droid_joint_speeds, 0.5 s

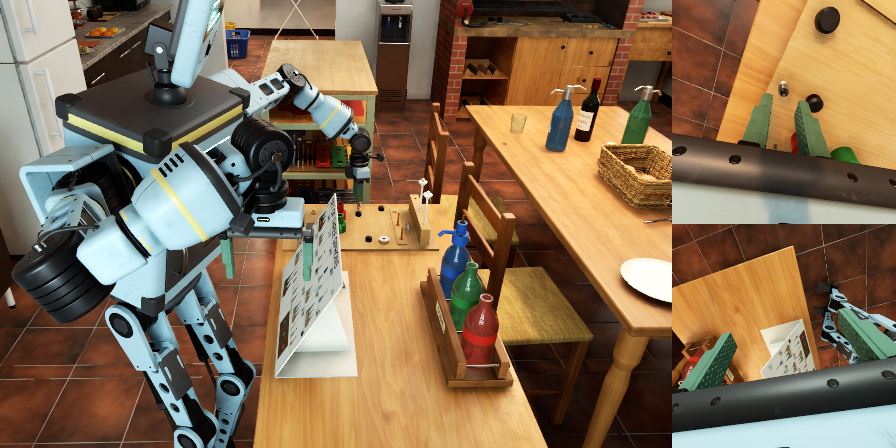R joints 114 54 -72 103 104 -115 -56, 420 -298 444, 0 -1 -100, -94 -34 0, 110. L joints 65 96 -95 79 105 -50 14, 227 699 63, 0 -2 -100, 59 -81 2, 26. Torso joints 500. Base. Camera 771 -915 941, -31 81 -50, 93 37 2

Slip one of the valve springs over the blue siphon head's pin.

[0.00, 0.00, 0.00, 0.00, 0.00, 0.00, 0.00, 0.00, -0.05, -0.11, -0.05, -0.15, 0.09, 0.08, -0.08, 0.77, 0.000, 0.000, 0.000, 0.000]
